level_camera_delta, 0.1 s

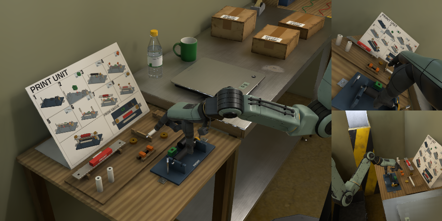R 13 761 973, -21 97 14, -77 -26 58, 80, tips 19 -11 148, 21 125 149, 8 51 94, -13 49 80. Base. Camera 813, -1 56 83, 100 2 0

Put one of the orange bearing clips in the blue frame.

R500500500500500500501t500499500i499501500m500501495r500500500
